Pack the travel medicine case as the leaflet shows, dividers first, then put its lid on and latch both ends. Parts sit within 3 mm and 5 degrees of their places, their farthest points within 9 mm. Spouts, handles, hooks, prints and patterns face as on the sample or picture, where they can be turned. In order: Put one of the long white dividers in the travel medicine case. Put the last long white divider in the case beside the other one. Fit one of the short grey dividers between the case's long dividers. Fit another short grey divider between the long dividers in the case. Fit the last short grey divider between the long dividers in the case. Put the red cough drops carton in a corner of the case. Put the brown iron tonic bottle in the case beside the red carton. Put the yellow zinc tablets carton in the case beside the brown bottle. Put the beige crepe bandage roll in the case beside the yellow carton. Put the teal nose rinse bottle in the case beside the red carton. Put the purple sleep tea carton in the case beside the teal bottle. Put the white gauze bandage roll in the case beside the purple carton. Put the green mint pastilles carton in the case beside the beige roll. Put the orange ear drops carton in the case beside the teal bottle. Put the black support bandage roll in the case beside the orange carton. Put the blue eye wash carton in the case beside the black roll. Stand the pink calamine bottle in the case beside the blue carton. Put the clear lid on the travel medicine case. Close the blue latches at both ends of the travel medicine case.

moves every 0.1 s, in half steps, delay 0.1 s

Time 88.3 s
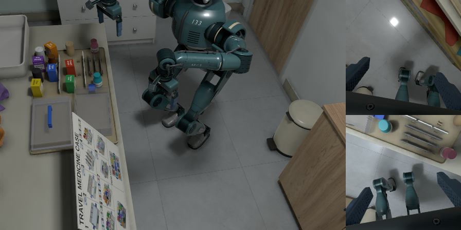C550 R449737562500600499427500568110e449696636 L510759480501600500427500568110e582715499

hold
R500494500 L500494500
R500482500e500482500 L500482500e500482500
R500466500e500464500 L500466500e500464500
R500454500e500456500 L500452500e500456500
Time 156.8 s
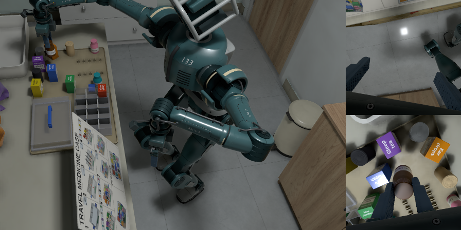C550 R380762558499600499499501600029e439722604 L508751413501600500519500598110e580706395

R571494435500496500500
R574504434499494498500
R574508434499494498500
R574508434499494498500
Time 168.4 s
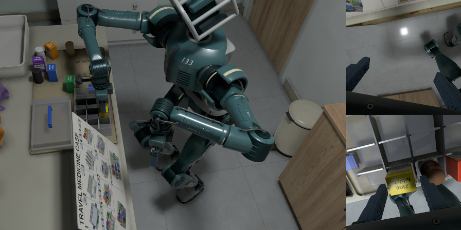C550 R448778486500600499482501598056e427720558 L508751413501600500519500598110e580706395

R452490587502504499500
R450502594502504499500
R449506596500504500500
R448504594500504500500
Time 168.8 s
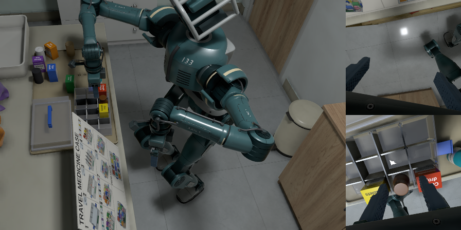C550 R439774503500600499485501599053e429719578 L508751413501600500519500598110e580706395

R448504594502506499500
R450504594503506501500
R449504596501504502500
R450504594500504500500
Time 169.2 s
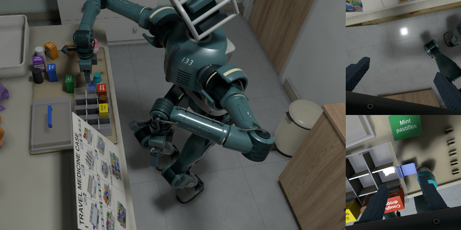C550 R427775524500600499489501599053e436722599 L508751413501600500519500598110e580706395

R448504594500504500500
R448502594502504499500
R450502594503506501500
R448504594501506502500
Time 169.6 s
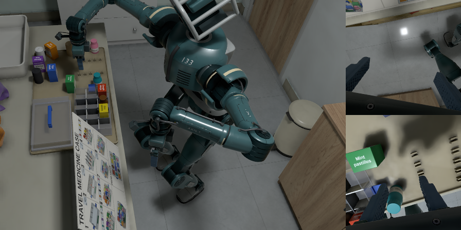C550 R416776545500600499492501600053e446725614 L508751413501600500519500598110e580706395

R447504592500504500500
R448504594500504500500
R450504594501504502500
R451504591503506501500
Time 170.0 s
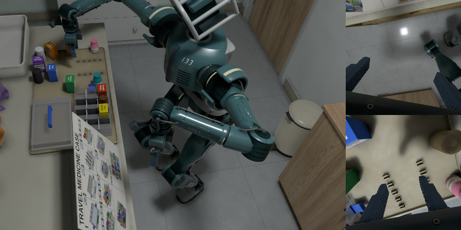C550 R404777566500600499496501600053e454727622 L508751413501600500519500598110e580706395

R452504587
R463502566500504500500
R476502542
R489500518
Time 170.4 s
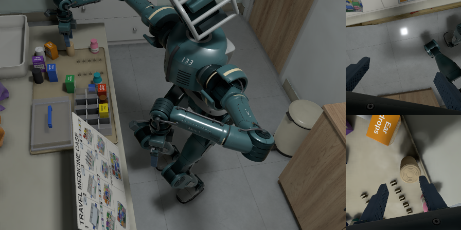C550 R395777584500600499499501600053e458727625 L508751413501600500519500598110e580706395

R498500505
R500500500
hold
R499502498
R500510500
